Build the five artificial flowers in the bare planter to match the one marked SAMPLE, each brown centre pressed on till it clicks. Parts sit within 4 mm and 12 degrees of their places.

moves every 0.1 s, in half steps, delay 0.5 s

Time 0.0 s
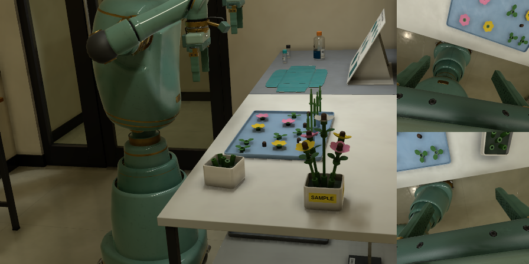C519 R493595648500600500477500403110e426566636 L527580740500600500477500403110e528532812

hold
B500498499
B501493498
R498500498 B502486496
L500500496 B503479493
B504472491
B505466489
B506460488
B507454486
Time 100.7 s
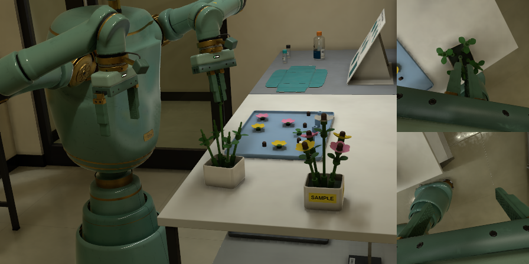C519 R447595543500600500457500410110e379566545 L506606610511597479410501455008e521547690

L498518500
L498512500
L498508500
L500508500
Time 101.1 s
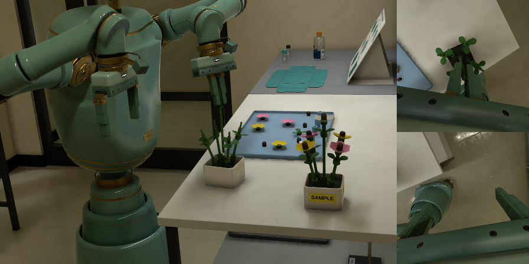C519 R447595543500600500457500410110e379566545 L506607610511597479410501455008e521548690

hold
hold
L498498502
hold
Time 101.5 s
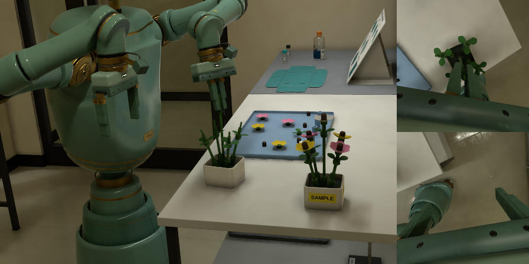C519 R447595543500600500457500410110e379566545 L505611609511597479410501456008e521550690

L500500500
L500510502
L500522502498500500500
L500526502
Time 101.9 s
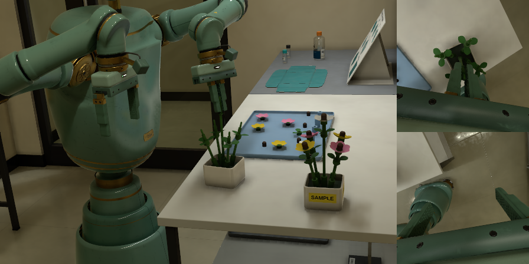C519 R447595543500600500457500410110e379566545 L505612609511597479410501456008e521550689

L500522502
L500514500
L500506500500500500518
hold
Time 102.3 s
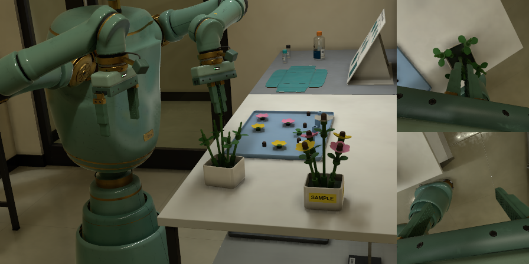C519 R447595543500600500457500410110e379566545 L505614610511597478410501456008e521551689

hold
hold
hold
hold
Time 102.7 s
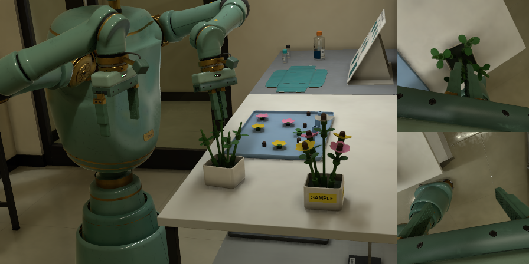C519 R447595543500600500457500410110e379566545 L506618610511597478410500456008e522554690

L498480502
L498460502
L498446500
L500448504
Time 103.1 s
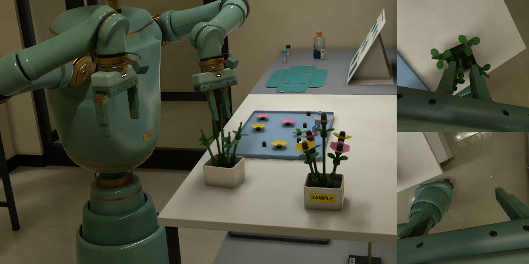C519 R447595543500600500457500410110e379566545 L506618610511597478410500456026e522554689

L515452527500498500500
L529462551498498500529
L539484577498498498500
L549506590498496498500
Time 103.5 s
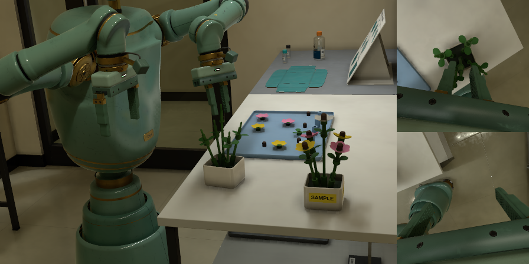C519 R447595543500600500457500410110e379566545 L505611610511597478410500456026e522550690

L553520595498494498500
L551526594498494498500
L551530592496496498500
L551534594496496498500
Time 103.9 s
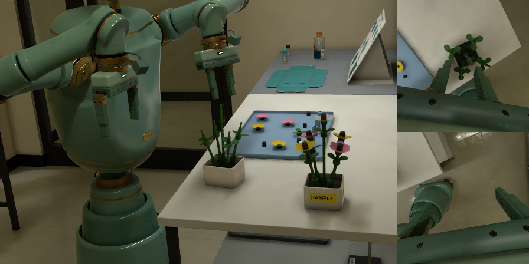C519 R447595543500600500457500410110e379566545 L511603619512596476411500454055e525545701

L549536594498494498500
L549536592498494496500
L549538590496494496500
L550540588496494496500
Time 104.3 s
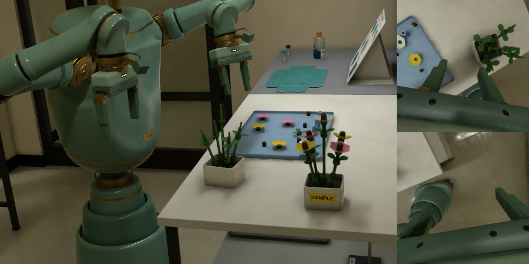C519 R447595543500600500457500410110e379566545 L520608636514596475413500451055e530548717

L551540590496494496500
L549542590496494498500
L548542588498494496500
L548544586498494496500
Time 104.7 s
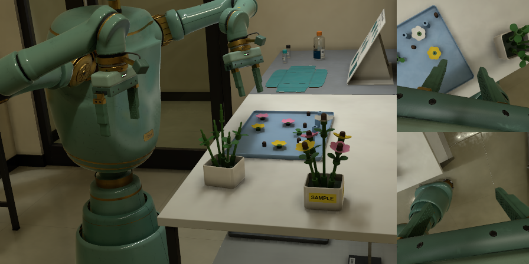C519 R447595543500600500457500410110e379566545 L531615656517594472414500448055e532556740

L548546586496492496500
L548546586496492496500e454520563
L548548586496494496500
L548550584496496496500
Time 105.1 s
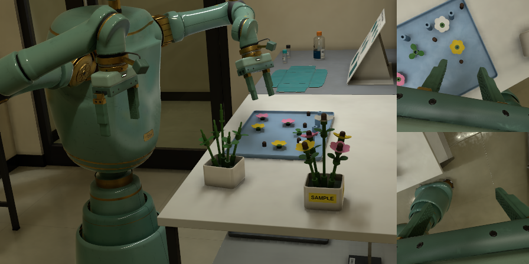C519 R447595544500600500457500410110e379566545 L542624675520593469417499445055e527566762

L546552582498496498500
L544552578498496498500
L536552567498496496500
L529548553498496496500
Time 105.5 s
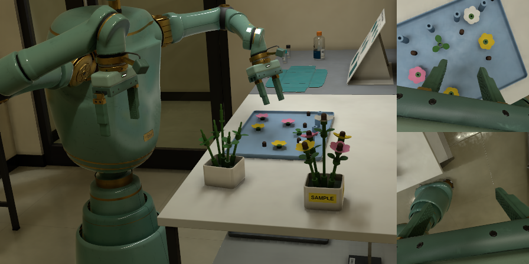C519 R447595544500600500457500410110e379566545 L554636696524591467420500441055e515573780

L520540536
L512532521
L505520510500498500500
L500510504
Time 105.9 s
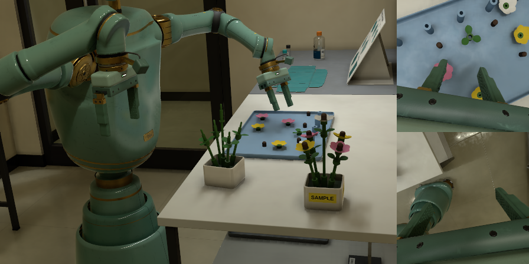C519 R447595544500600500457500410110e379566545 L562646710526591466421499439055e509576786

hold
hold
hold
hold
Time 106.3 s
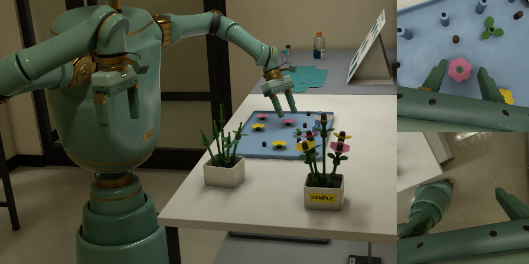C519 R447595543500600500457500410110e379566545 L566654717527590466422500438055e508578787

hold
L500498498
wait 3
L498508502
L498518504
